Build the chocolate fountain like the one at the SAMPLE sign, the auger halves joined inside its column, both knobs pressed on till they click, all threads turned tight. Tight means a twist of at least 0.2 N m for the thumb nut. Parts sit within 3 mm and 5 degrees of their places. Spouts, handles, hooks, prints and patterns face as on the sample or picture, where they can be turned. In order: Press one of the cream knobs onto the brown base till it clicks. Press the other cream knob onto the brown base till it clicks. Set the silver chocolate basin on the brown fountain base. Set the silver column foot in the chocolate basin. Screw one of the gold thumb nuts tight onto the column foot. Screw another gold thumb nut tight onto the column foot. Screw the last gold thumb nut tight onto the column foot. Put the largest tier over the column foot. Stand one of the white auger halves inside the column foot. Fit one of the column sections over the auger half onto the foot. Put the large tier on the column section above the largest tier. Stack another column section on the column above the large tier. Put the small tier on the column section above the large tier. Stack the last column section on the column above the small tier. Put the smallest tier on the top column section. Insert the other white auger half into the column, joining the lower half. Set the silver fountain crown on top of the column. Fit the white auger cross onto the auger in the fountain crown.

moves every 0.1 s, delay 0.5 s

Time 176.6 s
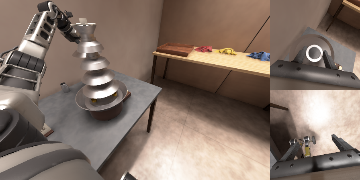C538 R611556264500600500586500449110e620513193 L418532415520576561595500469055e411530321 E531538

B498500505
B495500513
B491500522
L498499499 B488500530
R499500500 B484499538
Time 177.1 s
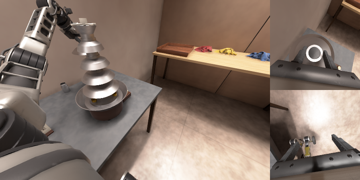C538 R611556264500600500586500449110e620513193 L418531416520576561595500469055e412529322 E531538

B481499546
L499498498 B479499554
R500499501 B477499560
B474498565
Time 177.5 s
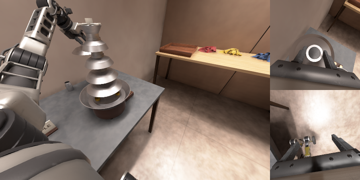C538 R611556264500600500586500449110e620513194 L418531416520576561595500469055e410529320 E531538

L500499499 B472498570
R500500499 B471498574
L499499500 B470498577
B469498579
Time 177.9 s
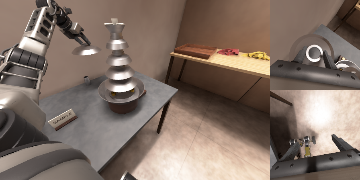C538 R611556264500600500586500449110e620513195 L418531415520576562595500469055e408529318 E531538

B468498580
B469498579
B469497578
B470497576
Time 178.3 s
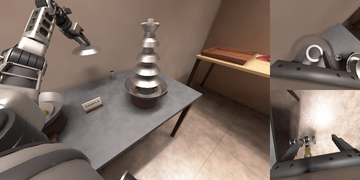C538 R611556264500600500586500448110e620513193 L418531415520576561595500469055e411529321 E531538

B471498573
B473499569
B475499564
B477498558
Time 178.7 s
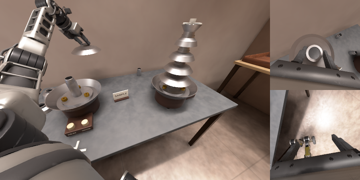C538 R611556264500600500586500448110e620513195 L417531415520576562595500469055e408529317 E531538

L502499500 B480499551
B483499544
B486500536
R501500499 L501499500 B489500528
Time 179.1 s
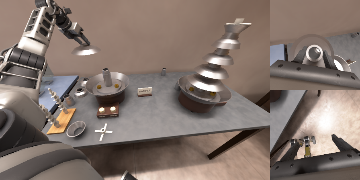C538 R611556264500600500586500448110e620513193 L418531415520576562595500469055e412529321 E531538

B492500520
L502499500 B496500511
R500501499 L502499500
hold
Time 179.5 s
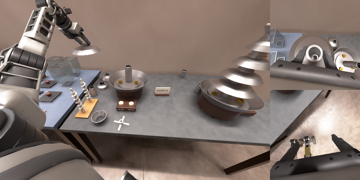C538 R611556264500600500586500448110e620513194 L418531415520576562595500469055e410529320 E531538

hold
hold
L513501496
L528503493
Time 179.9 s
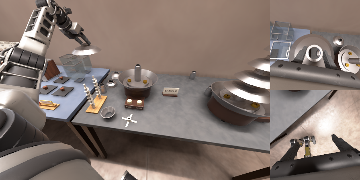C538 R611556264500600500586500449110e620513193 L418531415520576562595500469055e412529322 E531538

L540505490
L546505488
L549505488
L550504488
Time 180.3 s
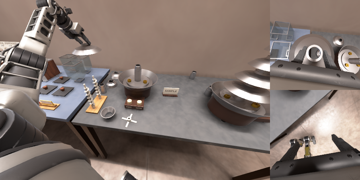C538 R611556264500600500586500449110e620513193 L421531415520576562595500469055e411530321 E531538

L551503487499500500500
L550502487
L550501488
L550500488
